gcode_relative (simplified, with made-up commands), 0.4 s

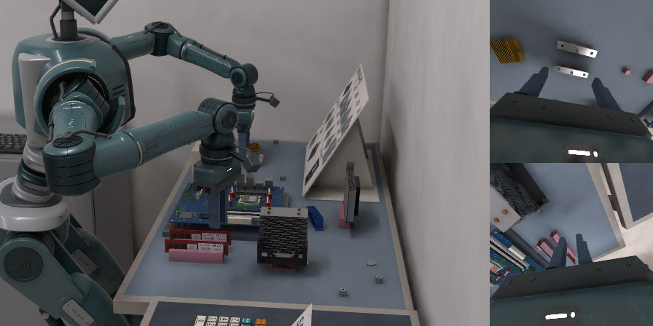R 302 -396 123, 0 0 -100, -60 -80 0, 19. L 479 263 47, 1 1 -100, -29 -96 -1, 84. Base. Camera 101 -1721 708, 18 93 -33, 98 -19 0

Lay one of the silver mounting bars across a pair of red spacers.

T2 G91 G1 X0.5 Y-0.2 Z-19.7
